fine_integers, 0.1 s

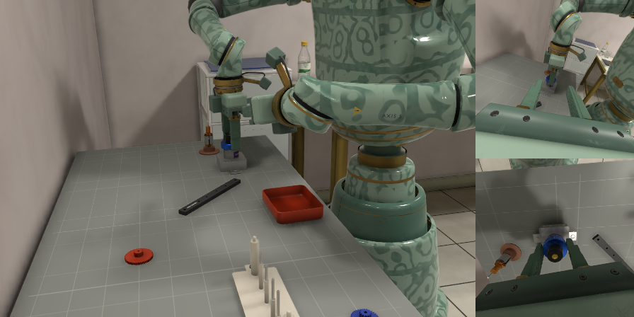R 420 -19 63, -1 0 -100, 2 100 0, 44. L 424 166 181, -1 -97 -26, -100 1 0, 48. Base. Camera 778 968 399, -33 -88 -34, -93 36 -3
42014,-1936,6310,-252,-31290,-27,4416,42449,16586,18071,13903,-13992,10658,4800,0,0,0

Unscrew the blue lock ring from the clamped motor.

42329,-1800,6265,7727,-30392,-121,3515,42523,16622,18029,13906,-13989,10652,4800,9,14,3
